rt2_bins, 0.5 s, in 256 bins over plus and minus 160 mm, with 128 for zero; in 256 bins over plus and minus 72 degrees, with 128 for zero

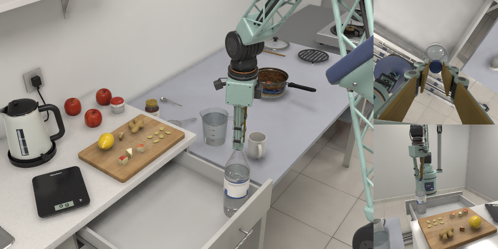R 583 -232 1098, 0 0 -100, 40 -92 0, 30. Camera -21 761 1928, 53 -64 -55, -78 -63 -2

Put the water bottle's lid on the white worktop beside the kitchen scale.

0 128 128 128 128 128 161 220
